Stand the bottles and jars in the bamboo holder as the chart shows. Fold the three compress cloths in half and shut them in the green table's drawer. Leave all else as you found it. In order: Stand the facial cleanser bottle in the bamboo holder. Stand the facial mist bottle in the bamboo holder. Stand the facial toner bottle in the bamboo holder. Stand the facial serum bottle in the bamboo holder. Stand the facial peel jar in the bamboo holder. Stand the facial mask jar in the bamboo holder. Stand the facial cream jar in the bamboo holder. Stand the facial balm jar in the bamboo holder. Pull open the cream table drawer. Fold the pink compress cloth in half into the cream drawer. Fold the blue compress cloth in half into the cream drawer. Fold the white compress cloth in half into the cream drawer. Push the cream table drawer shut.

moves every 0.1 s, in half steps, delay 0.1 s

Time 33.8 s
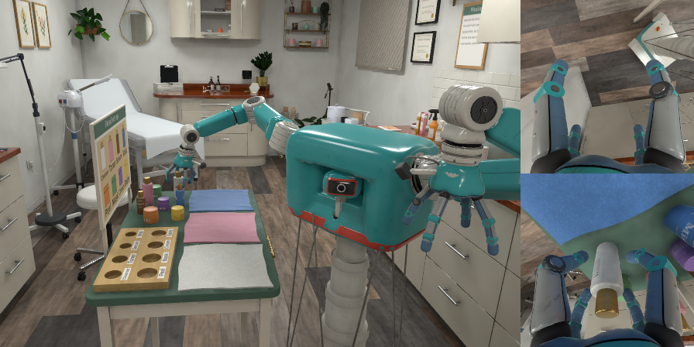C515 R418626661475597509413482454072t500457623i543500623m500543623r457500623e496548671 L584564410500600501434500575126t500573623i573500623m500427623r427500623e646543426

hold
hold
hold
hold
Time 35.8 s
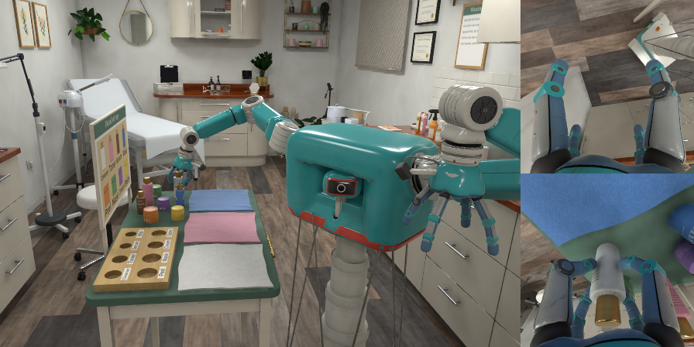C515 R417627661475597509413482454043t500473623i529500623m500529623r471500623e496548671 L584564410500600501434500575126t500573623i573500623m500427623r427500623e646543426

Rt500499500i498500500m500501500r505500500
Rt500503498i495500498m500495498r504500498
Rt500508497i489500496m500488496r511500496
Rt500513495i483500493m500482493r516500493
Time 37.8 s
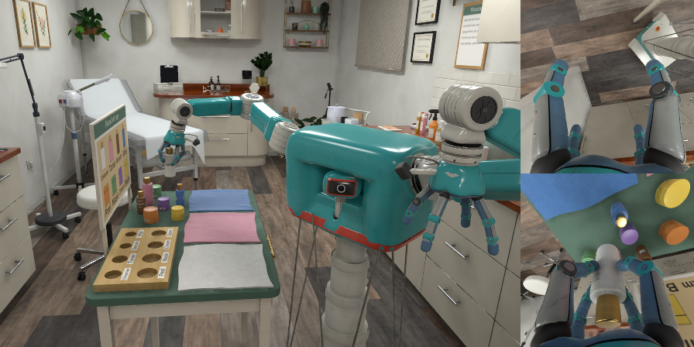C515 R413596635474597505420482442037t500476623i526500623m500526623r475500622e490544667 L584564410500600501434500575126t500573623i573500623m500427623r427500623e646543426

R498498408500486500500
R501500408500486500500
R505504410499486498500
R511508410497488500500
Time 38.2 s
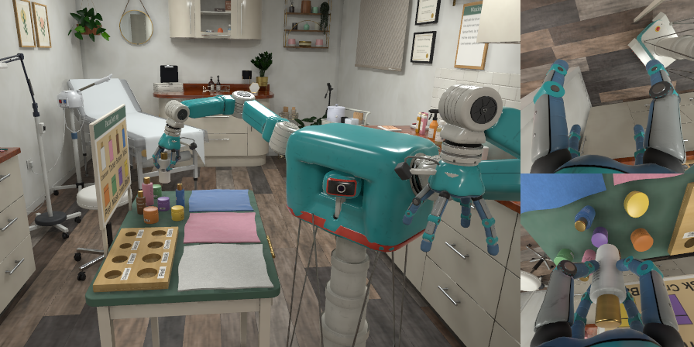C515 R413597615475597503427482434037t500476623i526500623m500526623r475500622e481542661 L583564410500600501434500575126t500573623i573500623m500427623r427500623e646543426

R512508409498486501500
R512508409500486500500
R514508410500486500500
R514510410500486500500
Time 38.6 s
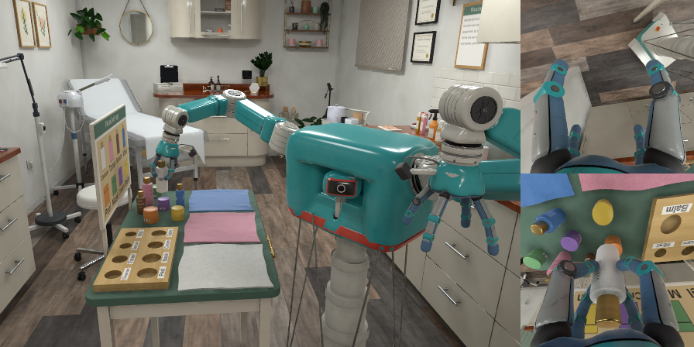C515 R415599595474597500433482428037t500476623i526500623m500526623r475500622e472540653 L583564410500600501434500575126t500573623i573500623m500427623r427500623e646543426

R514510410500486500500
R514510410498486501500e458488444
R515510409498486501500
R514506408498488501500
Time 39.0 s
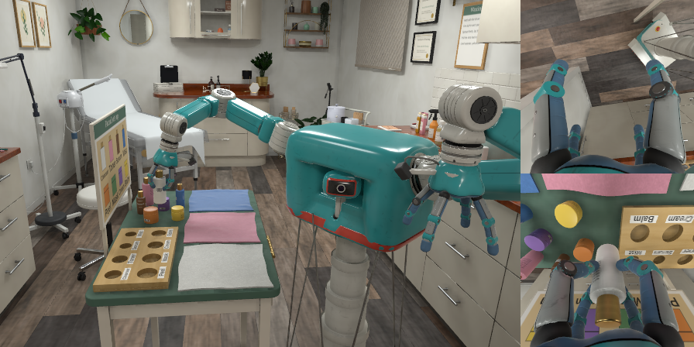C515 R418602575474596497442482421037t500476623i526500623m500526623r475500622e463538641 L583564410500600501434500575126t500573623i573500623m500427623r427500623e646543426

R514510410499488498500
R514510410499486498500
R514510410500486500500
R514508410500486500500
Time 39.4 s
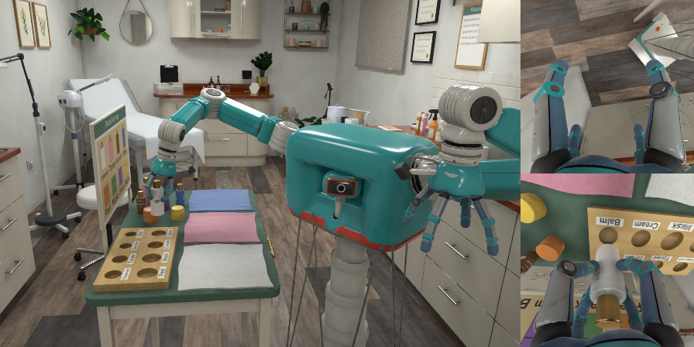C515 R420605556475597494449482416037t500476623i526500623m500526623r475500622e455538626 L583564410500600501434500575126t500573623i573500623m500427623r427500623e646543426

R512508412500486500500
R508508413500486500500e480500420
R501508411498486501500
R489506410498486501500
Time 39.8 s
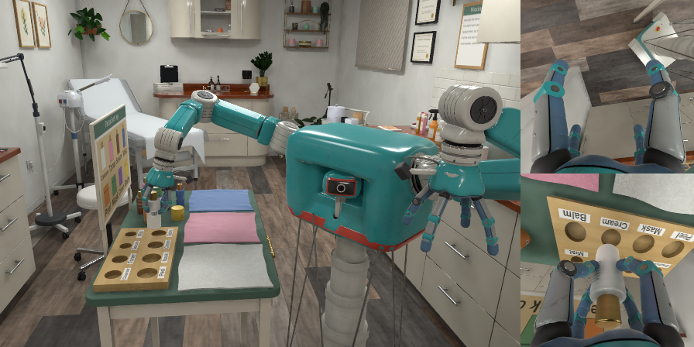C515 R422607538476597492457482411037t500476623i526500623m500526623r475500622e451538613 L583564410500600501434500575126t500573623i573500623m500427623r427500623e646543426

R479506413500486500500
R472504414500486500500
R472504414498488501500
R472504414498488501500
